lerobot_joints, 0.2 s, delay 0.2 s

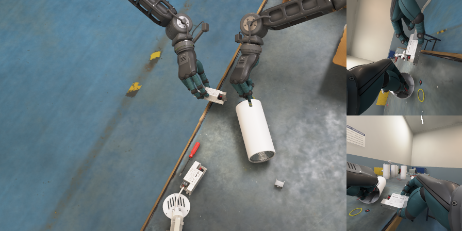R joints 51 13 -105 79 -43 -40 146, 498 154 51, 28 64 -71, 88 13 46, 34, tips 15 22 124, 24 71 125, 7 71 125, -10 43 56. L joints 36 57 -89 112 -24 -69 67, 470 288 44, 37 51 -78, -92 34 -22, 0, tips 8 -47 124, 18 -43 123, 6 -46 64, -10 -42 58. Torso joints 409. Base. Camera 1242 498 1352, -42 -27 -87, -42 90 -8
{"right_j1.pos": 50.6, "right_j2.pos": 12.9, "right_j3.pos": -105.4, "right_j4.pos": 78.8, "right_j5.pos": -42.5, "right_j6.pos": -40.5, "right_j7.pos": 145.6, "right_grip.pos": 36, "right_thumb_x.pos": 15.3, "right_thumb_y.pos": 21.9, "right_thumb_z.pos": 124.2, "right_index_x.pos": 24.0, "right_index_y.pos": 71.2, "right_index_z.pos": 125.4, "right_middle_x.pos": 6.7, "right_middle_y.pos": 71.0, "right_middle_z.pos": 125.1, "right_ring_x.pos": -10.0, "right_ring_y.pos": 43.4, "right_ring_z.pos": 55.6, "left_j1.pos": 36.4, "left_j2.pos": 57.2, "left_j3.pos": -88.6, "left_j4.pos": 111.6, "left_j5.pos": -24.0, "left_j6.pos": -68.6, "left_j7.pos": 67.3, "left_grip.pos": 0, "left_thumb_x.pos": 8.2, "left_thumb_y.pos": -47.4, "left_thumb_z.pos": 123.6, "left_index_x.pos": 18.4, "left_index_y.pos": -43.2, "left_index_z.pos": 122.7, "left_middle_x.pos": 5.9, "left_middle_y.pos": -45.8, "left_middle_z.pos": 64.2, "left_ring_x.pos": -9.9, "left_ring_y.pos": -42.0, "left_ring_z.pos": 57.7, "t1.pos": 409.5, "forward.pos": 0.0, "left.pos": 0.0, "turn_left.pos": 0.0}

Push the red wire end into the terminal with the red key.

{"right_j1.pos": 50.6, "right_j2.pos": 13.0, "right_j3.pos": -105.4, "right_j4.pos": 78.8, "right_j5.pos": -42.6, "right_j6.pos": -40.5, "right_j7.pos": 145.6, "right_grip.pos": 20, "right_thumb_x.pos": 18.2, "right_thumb_y.pos": 49.9, "right_thumb_z.pos": 115.2, "right_index_x.pos": 22.0, "right_index_y.pos": 57.1, "right_index_z.pos": 121.6, "right_middle_x.pos": 5.6, "right_middle_y.pos": 59.1, "right_middle_z.pos": 121.2, "right_ring_x.pos": -9.9, "right_ring_y.pos": 42.8, "right_ring_z.pos": 55.8, "left_j1.pos": 35.6, "left_j2.pos": 56.5, "left_j3.pos": -90.1, "left_j4.pos": 109.5, "left_j5.pos": -31.0, "left_j6.pos": -68.3, "left_j7.pos": 67.4, "left_grip.pos": 0, "left_thumb_x.pos": 14.7, "left_thumb_y.pos": -39.6, "left_thumb_z.pos": 124.9, "left_index_x.pos": 15.9, "left_index_y.pos": -53.8, "left_index_z.pos": 125.1, "left_middle_x.pos": 5.9, "left_middle_y.pos": -44.8, "left_middle_z.pos": 67.2, "left_ring_x.pos": -9.9, "left_ring_y.pos": -41.0, "left_ring_z.pos": 62.7, "t1.pos": 409.5, "forward.pos": 0.0, "left.pos": -0.1, "turn_left.pos": 0.0}
